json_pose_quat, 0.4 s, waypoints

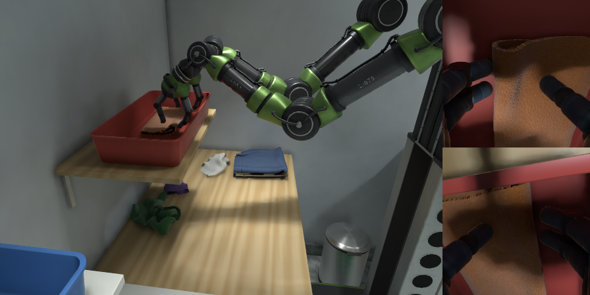R 747 -123 466, 16 -1 -99, -98 10 -16, 43, tips 0 -30 146, 12 30 146, -12 29 147. L 749 46 466, 16 1 -99, 99 0 16, 43, tips 0 31 145, 12 -29 146, -12 -30 146. Base. Camera 461 937 806, 13 -89 -43, -99 -14 0
{"right": {"position": [0.747, -0.123, 0.466], "rotation": [0.058, -0.670, 0.738, -0.058], "gripper": 0.043, "thumb": [0.000, -0.030, 0.146], "index": [0.012, 0.030, 0.146], "middle": [-0.012, 0.029, 0.147]}, "left": {"position": [0.749, 0.046, 0.466], "rotation": [0.056, 0.704, 0.706, 0.061], "gripper": 0.043, "thumb": [0.000, 0.031, 0.145], "index": [0.012, -0.029, 0.146], "middle": [-0.012, -0.030, 0.146]}, "base": [0.000, 0.000, 0.000]}

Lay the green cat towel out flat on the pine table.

{"right": {"position": [0.734, -0.122, 0.552], "rotation": [0.115, -0.663, 0.732, -0.107], "gripper": 0.042, "thumb": [0.000, -0.030, 0.145]}, "left": {"position": [0.736, 0.046, 0.551], "rotation": [0.109, 0.698, 0.699, 0.113], "middle": [-0.012, -0.029, 0.146]}}
